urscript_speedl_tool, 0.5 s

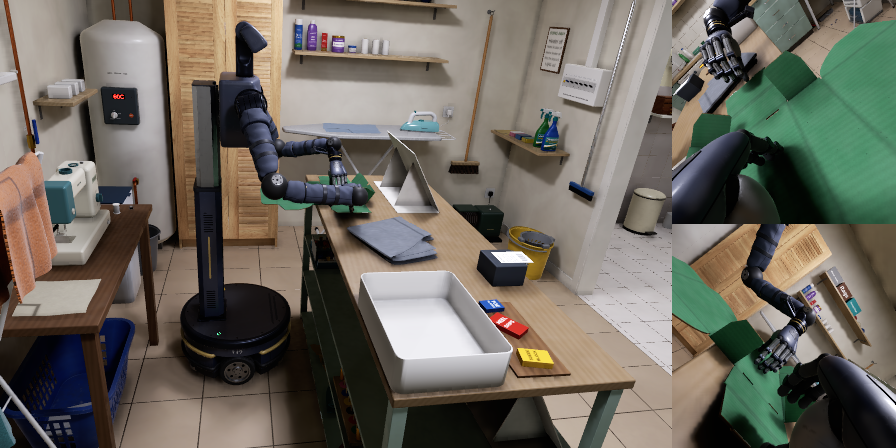R 104 709 1878, 12 79 60, -28 -55 79, 51, tips 16 11 124, 21 77 125, 4 77 125, -12 77 122, -28 79 109. L 42 755 2149, 3 100 -3, -21 4 98, 96, tips 15 15 122, 21 -106 124, 4 -106 124, -13 -107 122, -28 -104 102. Base. Camera 769, 3 40 92, 100 -7 0

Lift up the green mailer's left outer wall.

speedl(in_tool([-0.013, 0.079, -0.008, 0.00, 0.00, 0.00]), a=5) # right
rq_move(151) # right
set_thumb([-0.001, 0.014, 0.001]) # right
set_index([0.000, 0.000, 0.000]) # right
set_middle([0.000, 0.000, 0.000]) # right
set_ring([0.000, 0.000, 0.000]) # right
set_little([0.000, 0.000, 0.000]) # right
speedl(in_tool([0.000, 0.000, 0.000, 0.00, 0.00, 0.00]), a=5) # left
rq_move(12) # left
set_thumb([0.000, 0.000, 0.000]) # left
set_index([0.000, 0.000, 0.000]) # left
set_middle([0.001, -0.001, 0.002]) # left
set_ring([0.000, 0.000, 0.000]) # left
set_little([0.000, 0.000, 0.000]) # left
set_base([0.000, 0.000, 0.000])
